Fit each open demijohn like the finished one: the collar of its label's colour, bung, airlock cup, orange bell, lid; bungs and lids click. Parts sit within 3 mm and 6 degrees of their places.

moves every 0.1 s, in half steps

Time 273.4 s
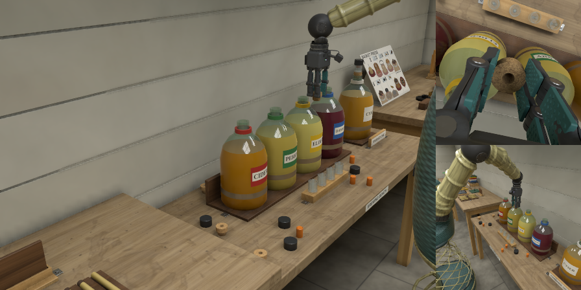C521 R584597640500600499432500426033e693495616

R474466601e473518522
R475488597e467520525
R480508584e467522525
R487518556e475518519
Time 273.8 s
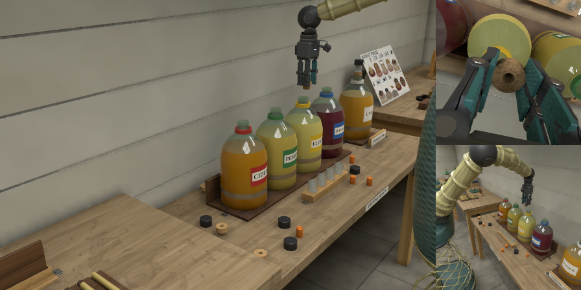C521 R579594660500600499432499426033e687500622

R493520532e485512513
R496514512
hold
hold
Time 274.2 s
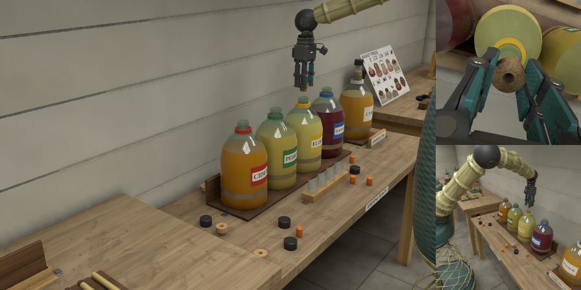C521 R578597665500600500432500426033e685501623

hold
R500516500
R500532500
R500534500
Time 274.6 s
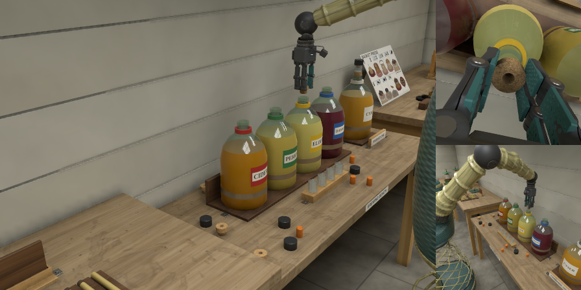C521 R578600665500600500432500426033e684502624

R500524500
R500518497
R500514497
R500510497
